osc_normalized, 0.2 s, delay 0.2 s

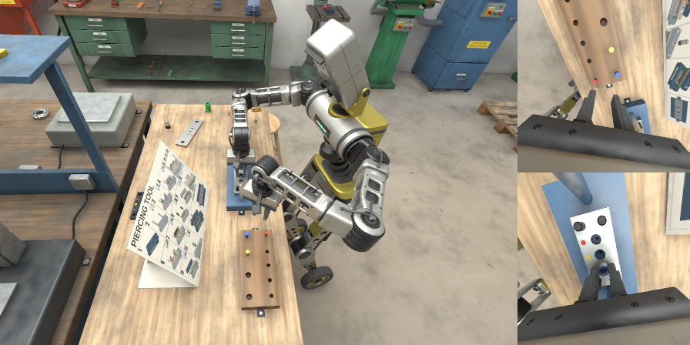R 402 -68 67, 0 0 -100, 96 -26 0, 18. L 419 219 176, 0 1 -100, 70 -71 0, 29. Base. Camera 631 694 921, -26 -64 -73, -95 32 5

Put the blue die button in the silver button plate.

[0.000, 0.000, 0.000, 0.000, 0.000, 0.000, 1.00, 0.000, 0.000, 0.000, 0.000, 0.000, 0.000, 0.48, 0.000, 0.000, 0.000]
